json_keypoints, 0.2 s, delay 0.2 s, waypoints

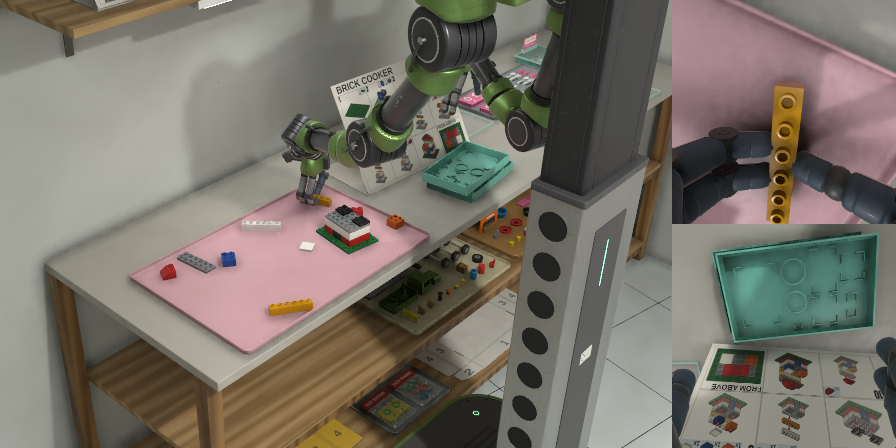R 463 -400 997, 0 0 -100, -9 100 0, 126, tips 0 -75 146, 12 74 147, -12 74 147. L 626 4 792, 0 0 -100, 29 -96 0, 10, tips 0 13 127, 12 -14 130, -12 -14 130. Base. Camera -833 1528 2034, 57 -63 -53, -74 -68 1
{"right": {"points": [463.7, -400.2, 1117.1, 469.9, -473.2, 997.2, 457.0, -327.7, 996.9], "thumb": [0.0, -74.9, 145.6], "index": [11.5, 73.7, 146.7], "middle": [-11.5, 73.7, 146.7]}, "left": {"points": [626.1, 4.1, 911.9, 630.1, -10.1, 791.9, 621.3, 18.3, 791.9], "thumb": [0.0, 12.9, 127.1], "index": [11.5, -14.1, 129.8], "middle": [-11.5, -13.7, 130.0]}, "base": [0.0, 0.0, 0.000]}

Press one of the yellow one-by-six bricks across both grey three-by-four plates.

{"right": {"points": [463.6, -400.8, 1116.6, 470.7, -473.5, 996.5, 457.5, -327.9, 996.6], "index": [11.5, 73.6, 146.7], "middle": [-11.5, 73.6, 146.7]}, "left": {"points": [625.9, 5.2, 920.8, 628.4, -4.7, 800.9, 622.6, 14.5, 800.8], "thumb": [0.0, 1.8, 120.9], "index": [11.5, -4.7, 125.1], "middle": [-11.5, -2.9, 124.9]}, "base": [0.2, -0.1, 0.000]}
